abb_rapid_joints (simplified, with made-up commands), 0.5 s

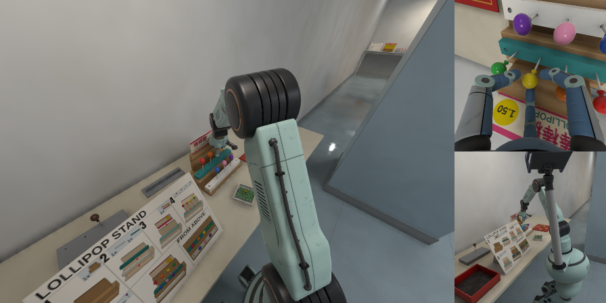R joints 30 20 100 3 25 -102, 505 -305 159, 37 -27 -89, 35 93 -13, 37, tips 0 -27 147, 23 14 147, -23 13 146. Torso joints 232. Base. Camera 32 146 670, 52 -58 -63, -75 -67 0
MoveAbsJ [29.6,19.8,99.9,3.0,25.1,-101.9], v10, fine, tool0;
g_MoveTo 37.1;
Set_thumb [0.0,-26.6,146.8];
Set_index [23.1,13.6,146.6];
Set_middle [-22.7,13.1,146.4];
Set_torso [231.6];
Set_base [0.0,0.0,0.0];

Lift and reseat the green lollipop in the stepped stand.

MoveAbsJ [35.1,17.3,95.9,9.5,32.6,-107.3], v150, fine, tool0;
g_MoveTo 37.5;
Set_thumb [0.0,-26.5,146.8];
Set_index [23.3,13.7,146.5];
Set_middle [-22.6,13.2,146.4];
